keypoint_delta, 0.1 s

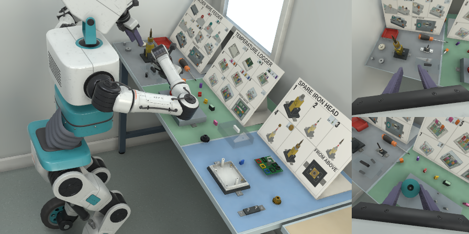R 101 1092 1785, 34 83 43, 78 1 -63, 56. L -102 1005 2024, 36 86 36, 71 0 -71, 52. Base. Camera 1172, 5 58 81, 100 -9 0

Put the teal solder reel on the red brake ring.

R499512500508500493492500505 L500500500 B500500500
